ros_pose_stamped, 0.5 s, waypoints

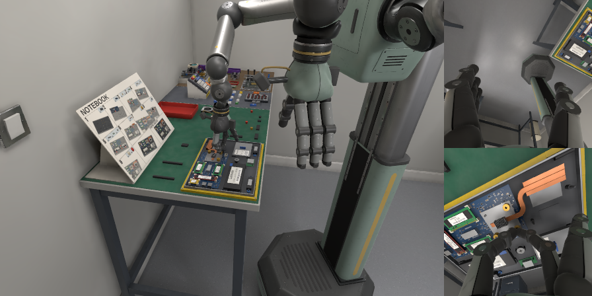R 463 -123 51, 1 0 -100, -63 -77 0, 0, tips 0 -10 145, 23 94 137, 0 3 145, -23 92 138. L 395 362 359, 0 0 -100, 1 -100 0, 126, tips 0 76 145, 23 -74 147, 0 -74 147, -23 -74 147. Base. Camera 615 799 620, -14 -84 -52, -99 16 0
right_pose: {position: {x: 0.4634, y: -0.1227, z: 0.0505}, orientation: {x: -0.941, y: 0.337, z: -0.003, w: 0.001}}
right_gripper: {position: 0.0000}
right_thumb: {thumb_x: 0.0000, thumb_y: -0.0099, thumb_z: 0.1451}
right_index: {index_x: 0.0230, index_y: 0.0939, index_z: 0.1365}
right_middle: {middle_x: 0.0000, middle_y: 0.0033, middle_z: 0.1452}
right_ring: {ring_x: -0.0230, ring_y: 0.0917, ring_z: 0.1379}
left_pose: {position: {x: 0.3948, y: 0.3616, z: 0.3593}, orientation: {x: -1.000, y: -0.004, z: -0.001, w: 0.002}}
left_gripper: {position: 0.1261}
left_thumb: {thumb_x: 0.0000, thumb_y: 0.0757, thumb_z: 0.1449}
left_index: {index_x: 0.0230, index_y: -0.0740, index_z: 0.1466}
left_middle: {middle_x: 0.0000, middle_y: -0.0740, middle_z: 0.1466}
left_ring: {ring_x: -0.0230, ring_y: -0.0740, ring_z: 0.1466}
base: {forward: 0.0000, left: 0.0000, turn_left: 0.000}

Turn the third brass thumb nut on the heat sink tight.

right_pose: {position: {x: 0.4633, y: -0.1220, z: 0.0409}, orientation: {x: -0.619, y: 0.785, z: 0.002, w: 0.002}}
right_thumb: {thumb_x: 0.0000, thumb_y: -0.0052, thumb_z: 0.1434}
right_index: {index_x: 0.0230, index_y: 0.0963, index_z: 0.1343}
right_middle: {middle_x: 0.0000, middle_y: -0.0033, middle_z: 0.1447}
right_ring: {ring_x: -0.0230, ring_y: 0.0915, ring_z: 0.1380}
left_pose: {position: {x: 0.3964, y: 0.3621, z: 0.3591}, orientation: {x: -1.000, y: -0.004, z: 0.000, w: 0.003}}
base: {forward: 0.0001, left: 0.0000, turn_left: 0.000}
